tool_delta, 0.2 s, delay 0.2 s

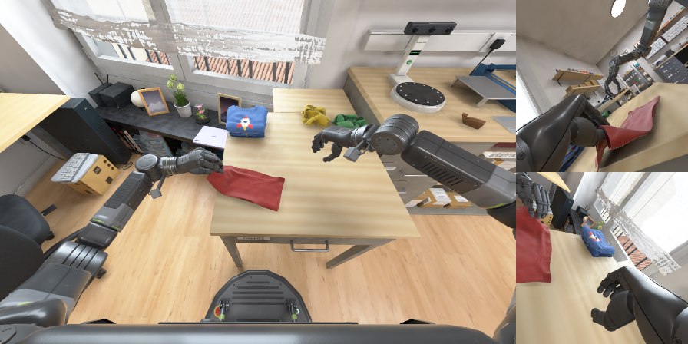R 214 439 406, -10 98 14, -56 -17 81, 30, tips 15 24 124, 21 69 125, 4 69 125, -13 70 122, -28 72 109. L -137 495 379, 78 61 14, -60 79 -8, 0, tips 16 -38 126, 22 -50 126, 4 -50 126, -12 -47 122, -28 -49 109. Base. Head 0 49. Camera 1331, 0 80 60, 100 0 0

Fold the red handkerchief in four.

R500500500500500500499t500500500i500500500m500499500r500500500l501500500 L511463502478501506500t500484495i499509496m500504498r500500500l500500500 B500500500
